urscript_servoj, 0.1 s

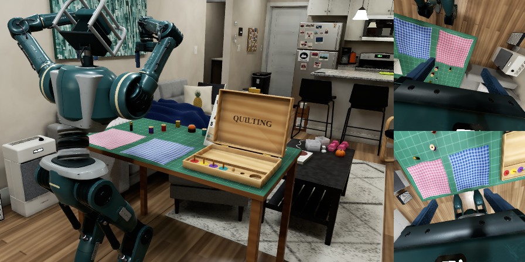R joints 138 4 -106 69 -42 98 -118, 416 20 431, 0 0 -100, 0 -100 0, 110. L joints 11 136 23 106 -34 102 -150, 287 308 463, 1 -1 -100, -3 100 -1, 110. Torso joints 363. Base. Camera -849 -1033 594, 82 49 -29, 52 -86 3
servoj([2.4002, 0.0756, -1.8484, 1.2120, -0.7351, 1.7064, -2.0667]) # right
rq_move(0) # right
servoj([0.1863, 2.3807, 0.4053, 1.8486, -0.5973, 1.7856, -2.6107]) # left
rq_move(0) # left
set_torso([0.363])
set_base([0.000, 0.000, 0.0000])

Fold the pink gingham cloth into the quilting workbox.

servoj([0.2388, 2.3384, 0.3382, 1.8486, -0.6334, 1.7881, -2.5464]) # left
set_base([0.000, 0.000, -0.0004])
